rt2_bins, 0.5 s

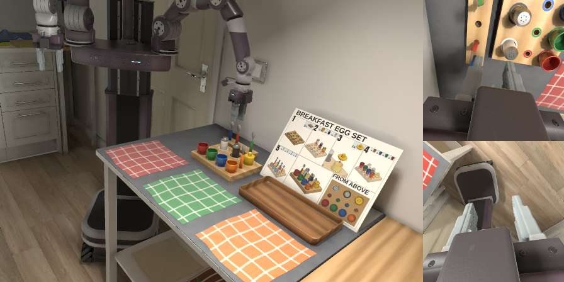R 327 -221 1116, 0 1 -100, 0 -100 -1, 55. L 300 520 969, 1 0 -100, 61 -79 1, 33. Base. Camera 1655 275 1474, -90 10 -42, 6 99 11

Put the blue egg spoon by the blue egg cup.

0 128 128 128 128 128 128 105 75 125 99 129 128 128 158 128 128 128
